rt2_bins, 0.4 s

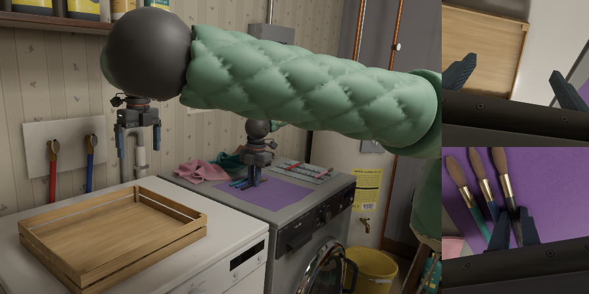R 699 7 15, 0 0 -100, -100 1 0, 17. L 819 414 187, 0 0 -100, 0 -100 0, 110. Base. Camera 35 944 449, 64 -72 -26, -74 -67 4

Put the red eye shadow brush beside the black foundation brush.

0 128 128 141 128 128 128 216 128 128 128 128 128 128 0 128 128 128
